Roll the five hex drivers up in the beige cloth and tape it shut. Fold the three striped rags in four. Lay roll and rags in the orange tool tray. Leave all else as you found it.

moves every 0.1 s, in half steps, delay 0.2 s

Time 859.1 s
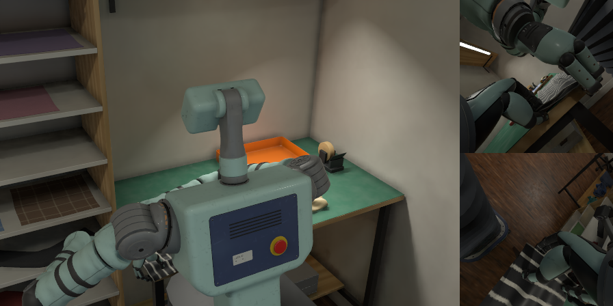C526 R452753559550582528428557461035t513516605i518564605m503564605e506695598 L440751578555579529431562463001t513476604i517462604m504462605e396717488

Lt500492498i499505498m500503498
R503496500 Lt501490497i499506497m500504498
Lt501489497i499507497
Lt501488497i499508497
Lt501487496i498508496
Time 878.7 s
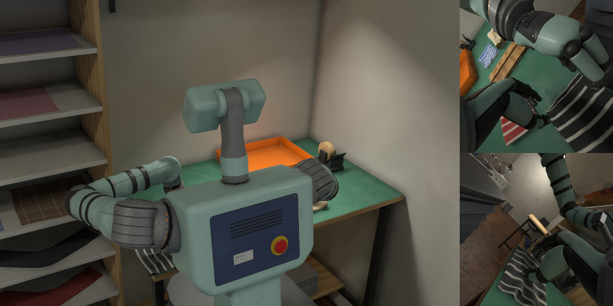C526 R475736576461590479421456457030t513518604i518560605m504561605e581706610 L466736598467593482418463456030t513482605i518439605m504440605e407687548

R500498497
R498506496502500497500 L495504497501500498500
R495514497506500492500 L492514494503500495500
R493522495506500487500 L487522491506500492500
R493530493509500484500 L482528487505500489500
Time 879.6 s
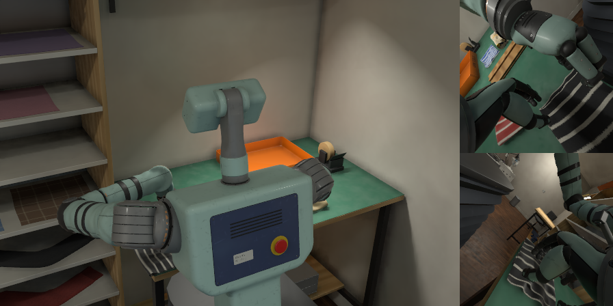C526 R474745575474596486416470454030t513518604i518560605m504561605e573708610 L462744596475596487416472454030t513482605i518439605m504440605e402696539

R500508497502500497500 L498510496
R502506497 L500506497
R501506498 L500506497
R500506497 L501506498
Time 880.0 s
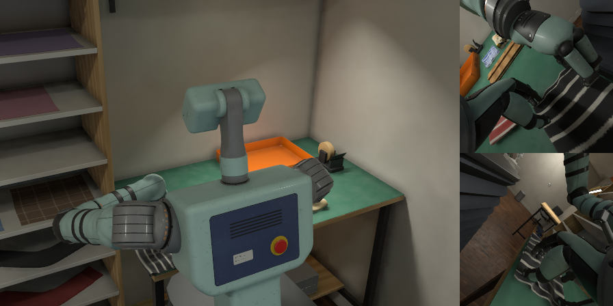C526 R473749575479597488415476454030t513518604i518560605m504561605e572709610 L460748595479597488415476454030t513482605i518439605m504440605e401698536

R500504497 L501504498
R501502498 L500504497
R501500498
hold
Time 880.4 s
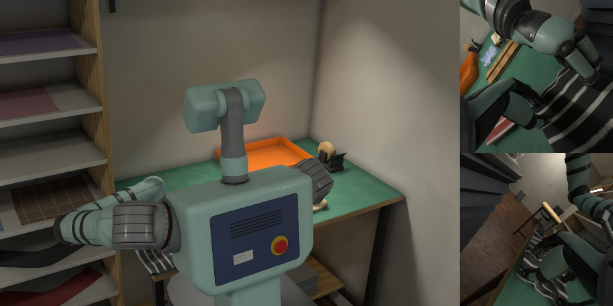C526 R473750575479597488415476454030t513518604i518560605m504561605e572710610 L460750595479597488415476454030t513482605i518439605m504440605e401699536

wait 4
R500500497
hold
hold
hold
R495498497 L495498497
R492498494 L493498495
R490498493 L492498494
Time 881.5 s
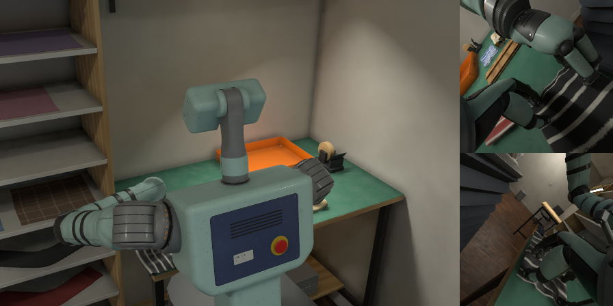C526 R473750575479597488415476454030t513518604i518560605m504561605e571710610 L460750595479597488415476454030t513482605i518439605m504440605e401699536

R489498492 L492496494i500501500
R489498492 L492496494
R491496491 L493498493
R493496493t500503500 L495500494
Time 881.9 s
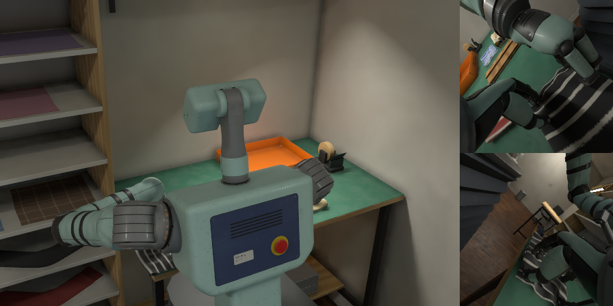C526 R471750574479597488415476453031t513517604i518560605m504561605e570711610 L459750594479597488415476454030t513482605i518439605m504440605e400699535

R493498493t500507499i500497500m500498500 L493500495
R492498494t501509499i500496500m500497500 L492498494
R492496494t500506499 L492498494
R490496493t500502500m500498500 L492498494
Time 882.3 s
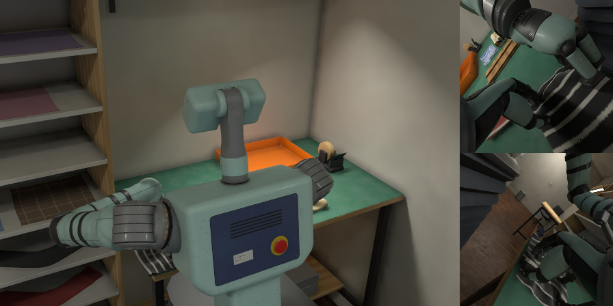C526 R469750572479597488415476454026t513521604i518559605m504560605e567712609 L457750593479597489415476454030t513482605i518440605m504439605e399699533

R492496494m500498500 L495498494
Rt500499500 L496498495
hold
Rt500499500
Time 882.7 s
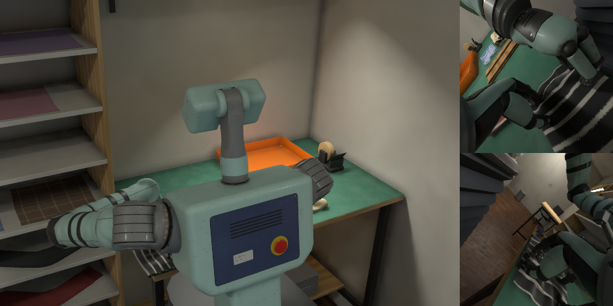C526 R468750572479597488415476454020t513524604i518556605m504557605e565712609 L456750593479597489415476454030t513482605i518440605m504439605e398699532

L501498498i500500499
hold
Rt500498500
R501496498i500501500 L501496498
R501492498 L501492498i500500501
R503488500 L503486500
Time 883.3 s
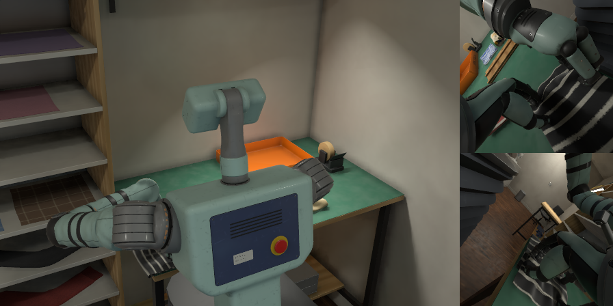C526 R468750572479597488415476454021t513522604i518556605m504556605e566712609 L456750593479597488415476454030t513482605i518440605m504439605e398699533

R503486500 L503484500
R502488501t500496501i500503501m500504501 L499482502501500498500
R501490506502500497500m500504501 L497478505503500495500
R500494510503500495500i500503500m500504500 L489476509506498492500
